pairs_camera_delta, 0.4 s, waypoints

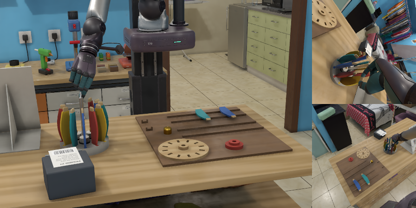R -243 -28 1441, -32 92 22, 17 29 -94, 4, tips 15 32 124, 16 59 125, 6 44 65, -10 42 58, -22 41 53. Base. Camera 561, -3 -95 -30

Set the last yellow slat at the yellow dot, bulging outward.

position x=+1 y=+11 z=+3 grip=-4 thumb thumb_x=+1 thumb_y=+7 thumb_z=-2 index index_x=+1 index_y=-7 index_z=-2 middle middle_x=+0 middle_y=+0 middle_z=+0 ring ring_x=+0 ring_y=+0 ring_z=+0 little little_x=+0 little_y=+0 little_z=+0
